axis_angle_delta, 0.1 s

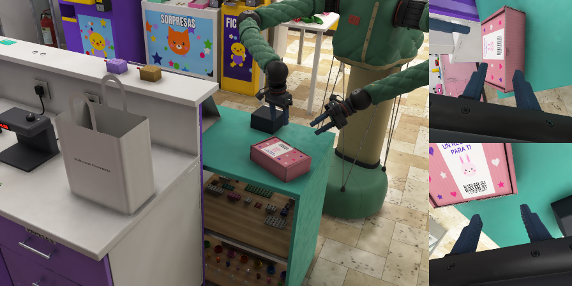R 898 60 161, -7 11 -99, -16 -98 -10, 59. L 826 188 141, 70 -48 -53, -44 30 -85, 40. Base. Camera 2189 917 996, -62 -58 -53, -69 73 0

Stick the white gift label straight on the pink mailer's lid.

right position: -1.1 -3.0 2.2; rotation: 0.54 -0.84 -0.09 5.7
left position: -0.3 0.7 0.5; rotation: -0.31 0.74 -0.60 0.3
base: 0.0 0.0 0.0
